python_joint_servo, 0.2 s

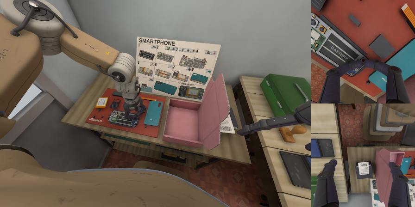R joints 148 39 -107 137 -70 43 100, 254 -240 276, 0 0 -100, 0 100 0, 126, tips 0 -74 146, 0 74 147. L joints 104 18 -128 107 -54 2 -48, 360 192 18, 1 0 -100, 73 -68 1, 1, tips 0 9 130, 0 -8 131. Torso joints 482. Base. Camera 94 18 542, 57 15 -80, 25 -97 0
right.servo_j([2.577, 0.680, -1.861, 2.397, -1.229, 0.759, 1.738])
right.gripper.move(0.126)
right.move_thumb(0.000, -0.074, 0.146)
right.move_index(0.000, 0.074, 0.147)
left.servo_j([1.820, 0.314, -2.241, 1.864, -0.940, 0.032, -0.829])
left.gripper.move(0.001)
left.move_thumb(0.000, 0.009, 0.130)
left.move_index(0.000, -0.008, 0.131)
torso.move(0.482)
base.move(0.000, 0.000, 0.000)

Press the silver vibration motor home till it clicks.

left.gripper.move(0.000)
left.move_thumb(0.000, 0.008, 0.129)
left.move_index(0.000, -0.005, 0.131)
